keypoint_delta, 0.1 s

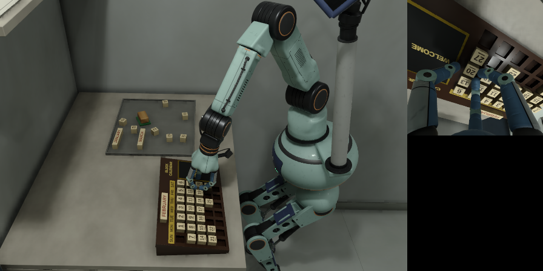R 5 902 928, -19 98 -1, 2 -1 -100, 28, tips 0 -40 148, 11 7 147, -11 8 148. Base. Camera 960, 1 60 80, 100 -2 0

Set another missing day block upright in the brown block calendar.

R500500500500501504500501495t500500500i501505502m501500500 B500500500
